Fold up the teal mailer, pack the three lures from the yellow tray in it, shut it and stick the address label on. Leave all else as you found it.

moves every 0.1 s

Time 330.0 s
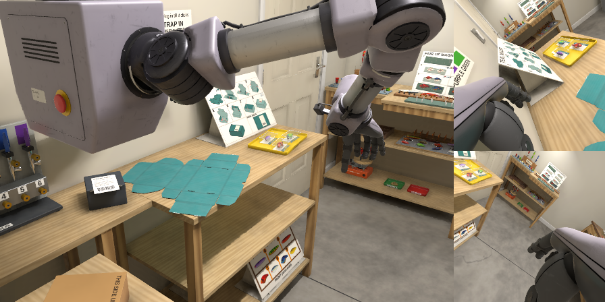C522 R580602477500600500563500578096t515488623i526605624m505606625r484606622l460602603e557507389 L439603624500600500437500422096t515512623i526395624m505394625r484394622l460398603e389594544

hold
R500497500 L500497500
R500491500e500491500 L500491500e500491500
R500482500e500482500 L500482500e500482500
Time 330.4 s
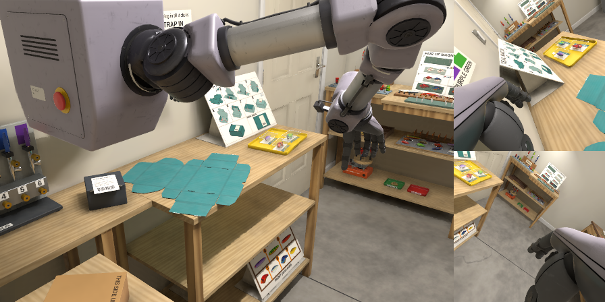C522 R580599477500600500563500578096t515488623i526605624m505606625r484606622l460602603e557506389 L439600624500600500437500422096t515512623i526395624m505394625r484394622l460398603e389593545

R500475500e500477499 L500476500e500477501
R500473500e499477497 L500474500e501476502
R500476500e499478498 L500475500e501477501
R500480500e500479500 L500479500e500479500
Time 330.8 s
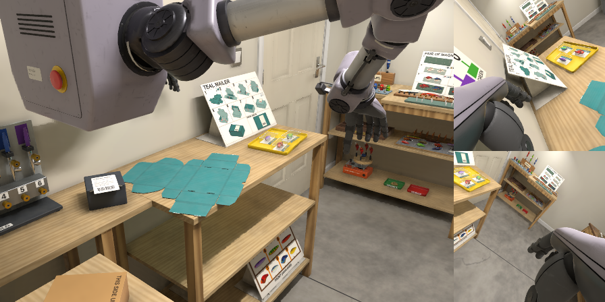C522 R580589477500600500563500578096t515488623i526605624m505606625r484606622l460602603e557496388 L439589624500600500437500422096t515512623i526395624m505394625r484394622l460398603e389583545

R500484499e501480503 L500484500e500480498
Re502486504 L500492500e500488498
R500498500
hold
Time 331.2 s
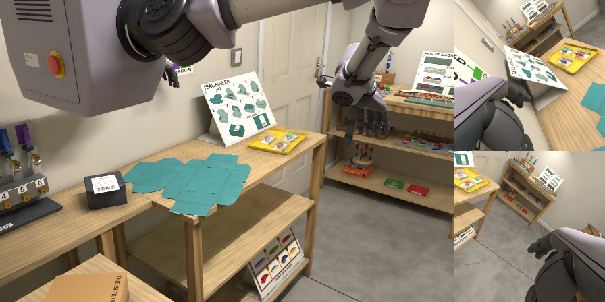C522 R580586476500600500563500578096t515488623i526605624m505606625r484606622l460602603e557491390 L439586624500600500437500422096t515512623i526395624m505394625r484394622l460398603e389577544

hold
hold
hold
B506498500
B517495500
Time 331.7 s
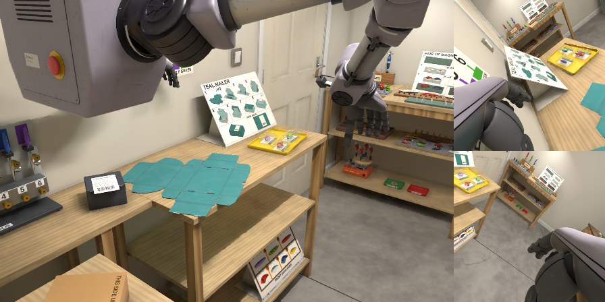C522 R580586477500600500563500578096t515488623i526605624m505606625r484606622l460602603e558491390 L439586625500600500437500422096t515512623i526395624m505394625r484394622l460398603e390578545

B530491500
B543487500
B552484500
B558483500
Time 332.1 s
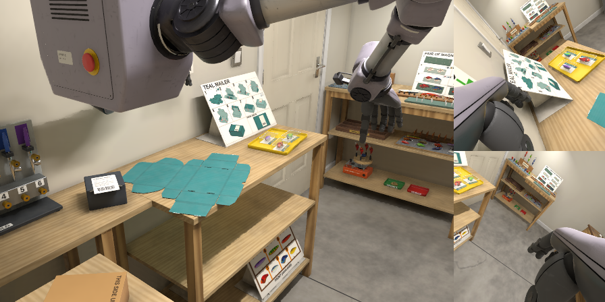C522 R595585487500600500563500578096t515488623i526605624m505606625r484606622l460602603e572491399 L454586634500600500437500422096t515512623i526395624m505394625r484394622l460398603e404578554

B561482499
B561482499
L501500500 B558483500
B551485500
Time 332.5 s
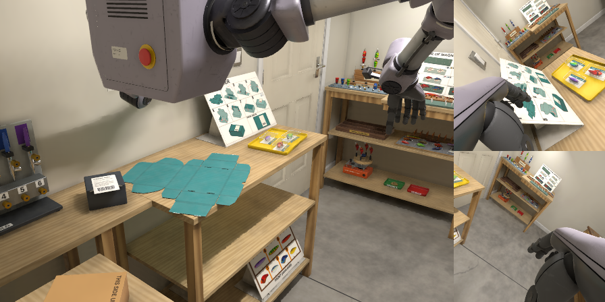C522 R617585502500600500563500578096t515488623i526605624m505606625r484606622l460602603e594491415 L476586650500600500437500422096t515512623i526395624m505394625r484394622l460398603e426578570

B542487500
B532490500
B520494500
hold
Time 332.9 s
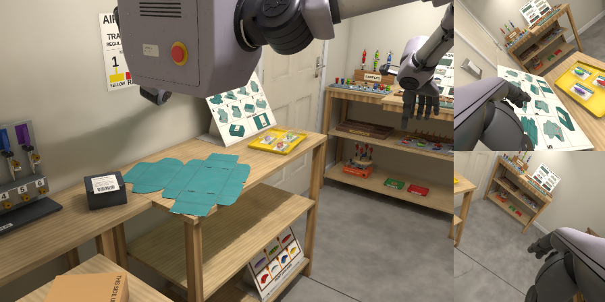C522 R630585510500600500563500578096t515488623i526605624m505606625r484606622l460602603e606491423 L489586659500600500437500422096t515512623i526395624m505394625r484394622l460398603e439578578

hold
hold
hold
hold
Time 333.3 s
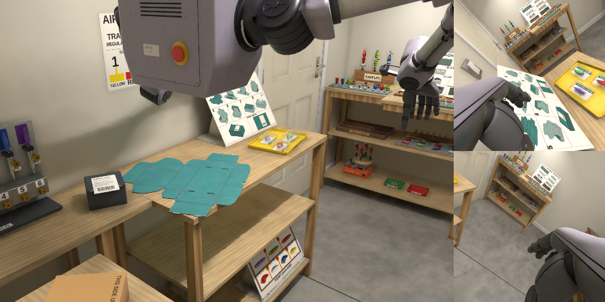C522 R629585510500600500563500578096t515488623i526605624m505606625r484606622l460602603e606491423 L489586658500600500437500422096t515512623i526395624m505394625r484394622l460398603e438578578

hold
Lm500503500
Lm500520498r501513501l501503502
Lm500547483r503539494l505524506
Li500501500m500556459r505561468l511555493
Lm500539454r504551451l512560464
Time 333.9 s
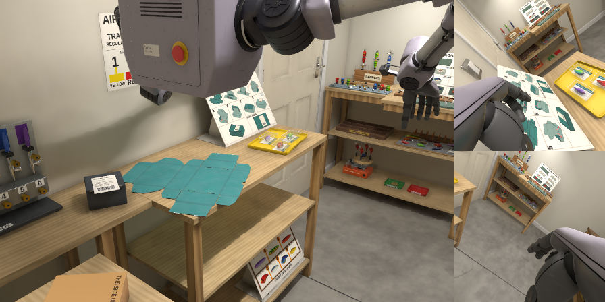C522 R629585510500600500563500578096t515488623i526605624m505606625r484606622l460602603e606491423 L489586658500600500437500422079t515512623i526395625m505441607r487435614l466426609e439578578

Lm500515467r501525453l507537452
Ll501509465
Lr500499491l500499488
Lr500500497l500499496
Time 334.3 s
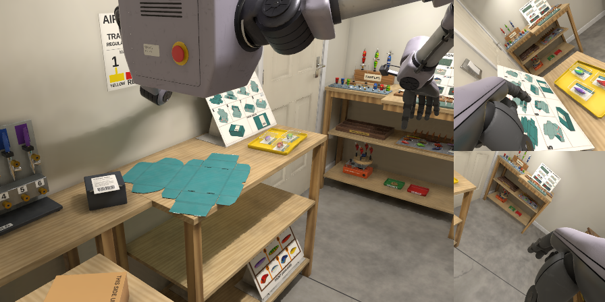C522 R629585510500600500563500578096t515488623i526605624m505606625r484606622l460602603e606491423 L489586658500600500437500422071t515512623i526396624m505456575r489460567l473463562e439578578

Rm500497500 Lr500500499
Rm500480498r501487501l501497502
Rm500453483r503461494l505476506
Ri500499500m500444459r505440468l511445493
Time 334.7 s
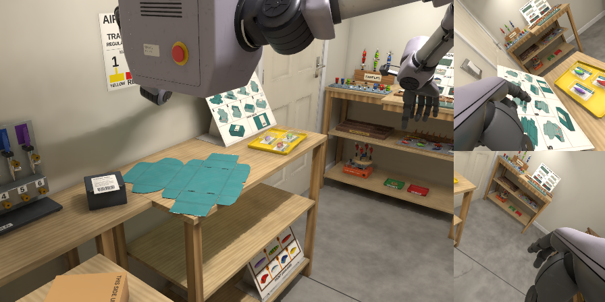C522 R629585510500600500563500578085t515488623i526605624m505570616r486578620l464586609e606491423 L489586658500600500437500422071t515512623i526396624m505456575r489460566l473462560e439578578

Rm500461454r504449451l512440464
Rm500485467r501475453l507463452
Rr500495474l501491465
Rl500500488
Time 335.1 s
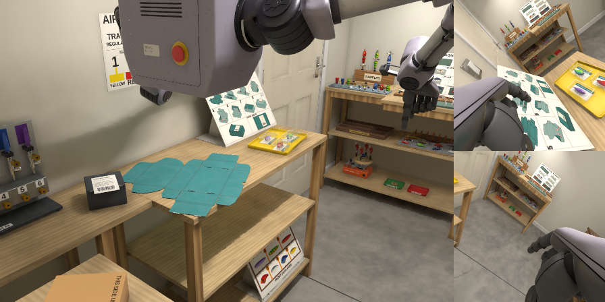C522 R629585510500600500563500578071t515488623i526604624m505544575r489540568l473537562e606491423 L489586658500600500437500422071t515512623i526396624m505456575r489460566l473462560e439578578

Rt500501500i500498501r500500497l500501496 Lt500499500i500502501
R493505499502499501500t500504501i499492501r500500499 L498501502505494498500t500496501i499508501
R483511498505498503500t500507501i499488501 L496501505513486495500t500493501i499512501
R472515496509496504500t500509501i499488500 L493496508521480490500t500491501i499512500
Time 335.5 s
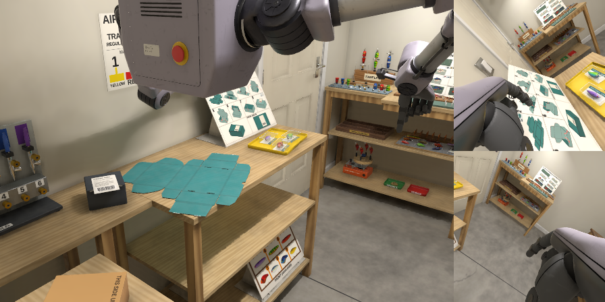C522 R625588510497600505561498579061t515493624i525594626m505544575r489540566l473538560e606494421 L488586660505599513448513415061t515507624i525406626m505456575r489460566l473462560e437580575

R465515496512495505500t500510501i499490495 L491486511529476485500t500490501i499510495
R463511497515494505500t500510498i500495497 L490476513533478483500t500490498i500505497
R465506498516494504500t500511493i500495494 L493468515536482482500t500489493i500505494
R468500499517495502500t500510498i499493498m500500499r500500499l500500499 L499467525535488484500t500490498i499507498m500500499r500500499l500500499
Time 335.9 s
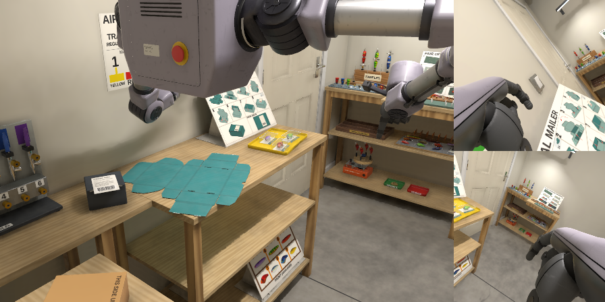C522 R609592510491596525555484582042t515507621i524585621m505544575r489540566l473538560e602511406 L485574668518579558483561423042t515493621i524415621m505456575r489460566l473462560e431589563

R471497500517495501500t500497502i500499498r500501500l500500499 L507472535532494488500t500503502i500501498m500501500r500499500l500500499
R474494500517494499500t500498500i500501499r500500501l500500501 L527468521529510491500t500501500i500499499l500500501
R477493500517493498500t500505498i500498500r500500501l500500501e471544471 L550458494529527492500t500495498i500502500l500500501
R479494500516493496500t501519497i499486498m500500498r500500497l500500498e470542477 L557453467529537493500t501482497i499514498m500500497r500500497l500500498
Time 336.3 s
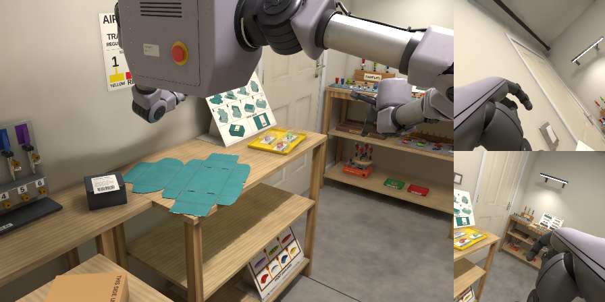C522 R598589511491588547547462580037t515510621i524582620m505544574r489540566l473538560e592529393 L500558673543546578481589458037t515489621i524418620m505457574r489459566l473462560e434589563

R482496500514493494500t500499497i500501499m500500501r500500499l500500499e467545481 L554453452529540493500t500501497i500499499m500499500r500501500l500500499
R484500501512493492500t500498500i500501500m500500501 L536481447520538497500t500502500i500499500
R486505503510492491500t500503500i500497499m500500499r500500499l500500499 L517518449508535505500t500497500i500504499m500500499r500500499l500500499
R489512505507491490500t500497498i501504500m500500501r500500501l500500501 L507546451498531511500t500504498i501496500m500500501r500500501l500500501
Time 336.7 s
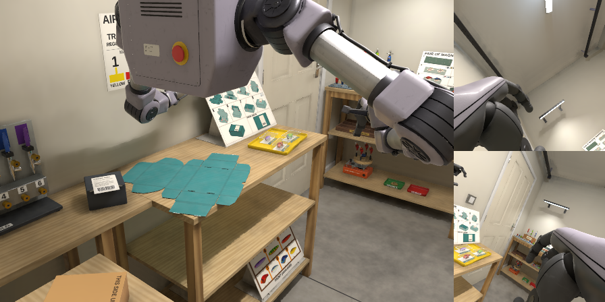C522 R592589512495580560533445577030t516515621i523576619m505544573r489540565l473538558e577549387 L514556650577532555468594491030t516485621i523424619m505456573r489460565l473462558e428589562

R491518509504491489500t500501499i500500499m500499500r500500501 L507553453494527514500t500500499i500500499m500500499r500499500
R494525514501490489500t500504499i500496499m500500497r500500498l500500499 L509554454493524516500t500495499i500504499m500500497r500500498l500500499
R496532518498489490500t500496498i501504500m500500501r500500501l500500501 L509555454492521518500t500503498i501496500m500500501r500500501l500500501
R497536522496489491500m500500501r500500501 L509554456492518518500m500500502r500500501
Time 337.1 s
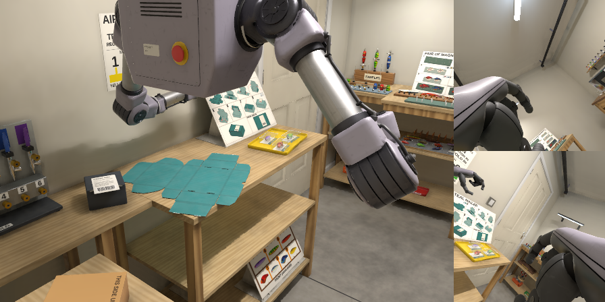C522 R590601519499580560512441580033t516514618i524579618m505543573r489540565l473537559e562572395 L518579630580554526445583495033t516486618i524421618m505457573r489460565l473463559e420589558

R498538525493489492500l500500501 L509557456491516519500r500500502l500500501
R498537528491488495500 L508556457492515520500
R499536532490487497500 L508557457492514522500
R496531534490486498500 L508556459493512522500
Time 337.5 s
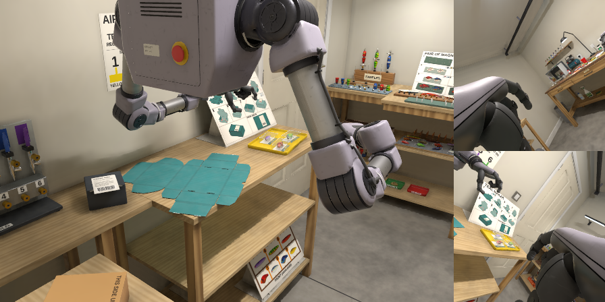C522 R589617531495587549493451587040t515509617i524584619m505543574r489540566l473538559e556589416 L520604611563577504422563501040t515491617i524416619m505456574r489460566l473462559e421592553

R494528536489485500500 L509557458493510523500
R493521534490485501500 L508551463494508521500
R492512529492487502500 L507541470496506518500
R493506518495491501500 L504526481497504512500
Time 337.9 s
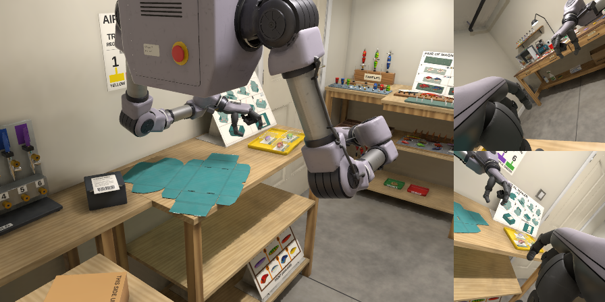C522 R585625544485592536476462589040t515509617i524584619m505543574r489540566l473538559e557595440 L523624596539592493408540506040t515491617i524416619m505456575r489460566l473462559e427595547

R497502506 L502510492
hold
hold
hold
B500499502
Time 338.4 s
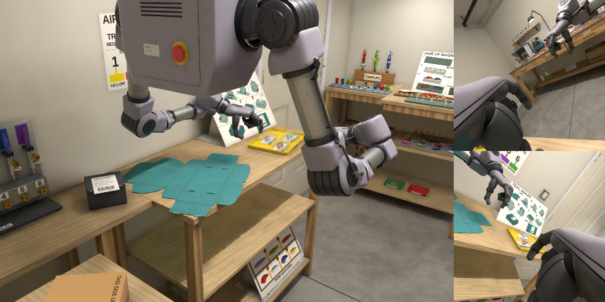C522 R585626545485593535474462589040t515509617i524584619m505543574r489540566l473538559e557596443 L523626595537592492408538506040t515491617i524416619m505456575r489460566l473462559e428596546

B500497506
B501494512
B502492517
B503489523
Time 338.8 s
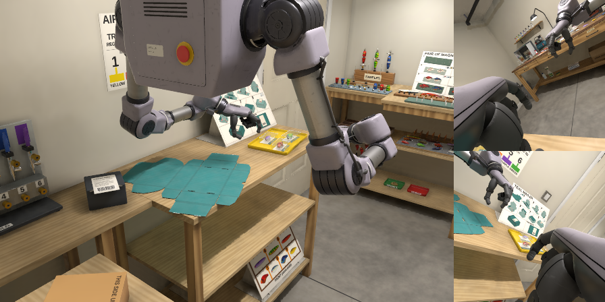C522 R584626547484593534471462588040t515509617i524584619m505543574r489540566l473538559e560596444 L520626595538592494408538503040t515491617i524416619m505456575r489460566l473462559e428596544

B504486529
B505483534
B506480540
B507478545
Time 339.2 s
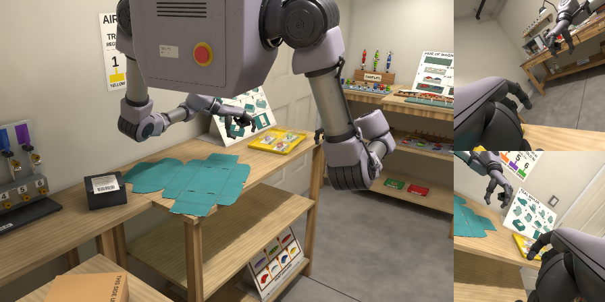C522 R583626555480593532462462584040t515509617i524584619m505543574r489540566l473538559e569596449 L515626596538592498408538493040t515491617i524416619m505456575r489460566l473462559e429596536

B508476549
B508474554
B509471559
B510469563
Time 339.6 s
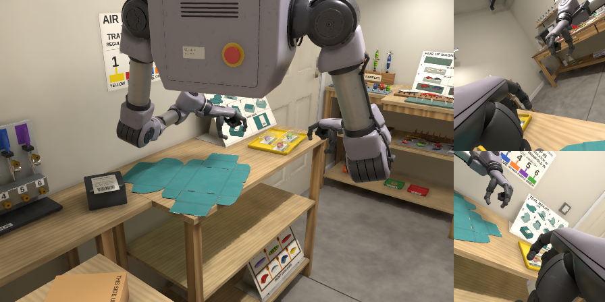C522 R580626567475593528449462577040t515509617i524584619m505543574r489540566l473538559e583596460 L506626596538592504410538478040t515491617i524416619m505456575r489460566l473462559e431596524

B511468567
B511466570
B512465573
B512463577
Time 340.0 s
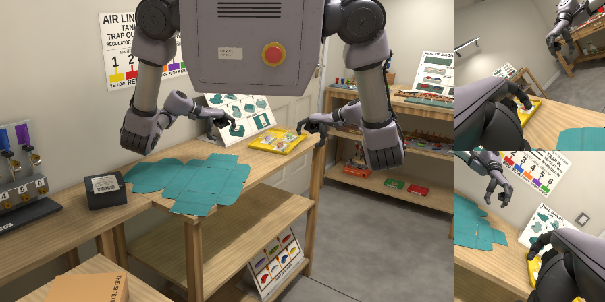C522 R574626582470593523433463565040t515509617i524584619m505543574r489540566l473538559e598596477 L495626595537592512417538459040t515491617i524416619m505456575r489460566l473462559e436596508

B513462579
B513460582
B514459584
B514459584
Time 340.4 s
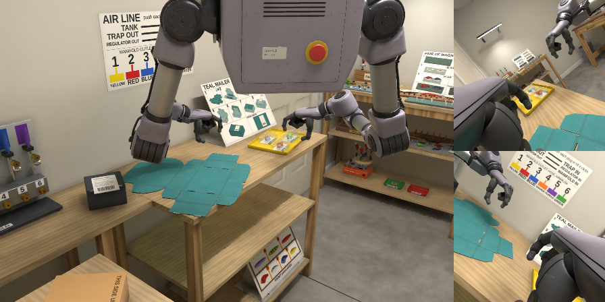C522 R562626597465593515420463547040t515509617i524584619m505543574r489540566l473538559e612596501 L483626590533592520429538441040t515491617i524416619m505456575r489460566l473462559e447596492

B515459586
B515458588
B515458588
B514458587
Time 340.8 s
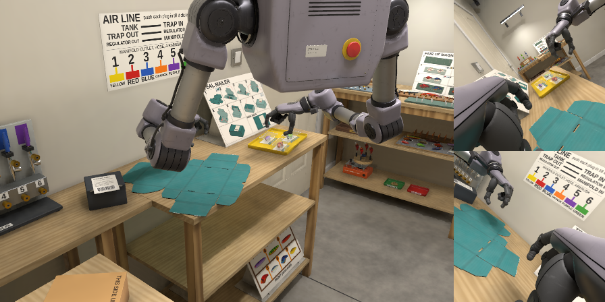C522 R546626609463593505410463524040t515509617i524584619m505543574r489540566l473538559e619596529 L471626582526592528447538424040t515491617i524416619m505456575r489460566l473462559e462596478

B514458587
B514459586
B515458587
B515459586
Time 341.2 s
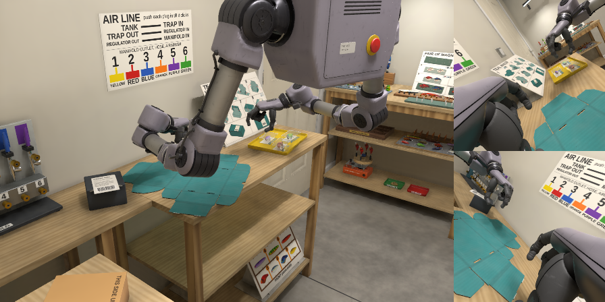C522 R528626616463593495407463501040t515509617i524584619m505543574r489540566l473538559e619596558 L462626571518592534468538413040t515491617i524416619m505456575r489460566l473462559e480596468

B514460583
B513461581
B513461580
B513463577
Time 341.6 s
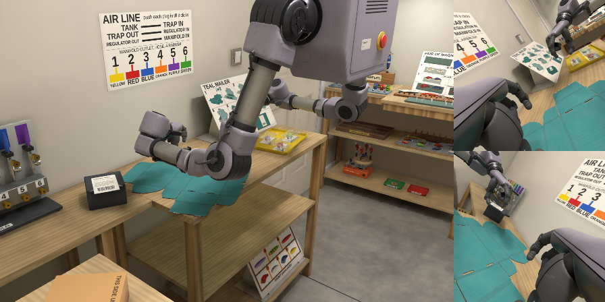C522 R510626619465593487410463479040t515509617i524584619m505543574r489540566l473538559e612596584 L457626560510592537490538408040t515491617i524416619m505456575r489460566l473462559e499596463

B512465573
B511466571
B510468567
B510469564
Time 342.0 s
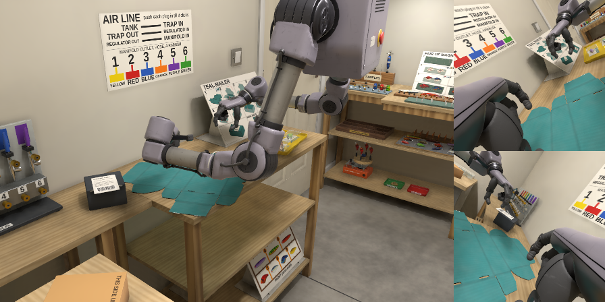C522 R494626618468593480416463461040t515509617i524584619m505543574r489540566l473538559e601596604 L455626549502592538508538408040t515491617i524416619m505456575r489460566l473462559e515596463

B509471559
B508473554
R500500500 B507477548
B507479544
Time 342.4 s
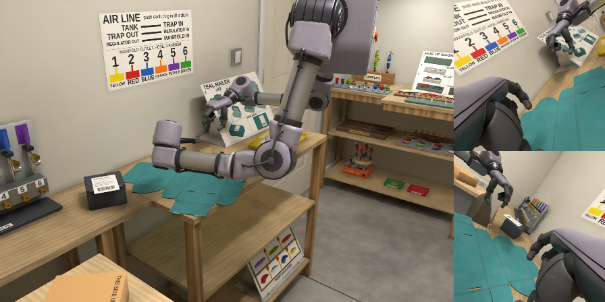C522 R483626615472593475423463448040t515509617i524584619m505543574r489540566l473538559e590596619 L454626540496592538523538410040t515491617i524416619m505456575r489460566l473462559e528596465

B506481540
B505483534
B504486529
B503489522
